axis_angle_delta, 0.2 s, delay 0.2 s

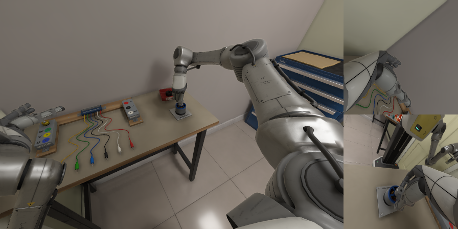R 635 -350 76, 0 -1 -100, -78 63 -1, 11, tips 17 32 122, 19 69 123, 7 49 68, -11 47 60. L 616 171 239, 81 -58 -9, -57 -81 15, 104, tips 9 10 133, 25 -112 135, 7 -113 135, -11 -113 131. Base. Head -27 41. Camera 130 -39 511, 67 -34 -66, -45 -89 0

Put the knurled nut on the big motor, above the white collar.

right position: 0.0 0.0 0.0; rotation: 0.16 -0.03 -0.99 4.3; gripper: 1.3; thumb: 0.0 -0.1 0.0; index: 0.0 0.1 0.0; middle: 0.0 -0.1 0.1; ring: 0.0 -0.1 0.0
left position: 0.0 0.0 0.0; rotation: -0.62 -0.48 0.62 0.1
base: 0.0 0.0 0.0
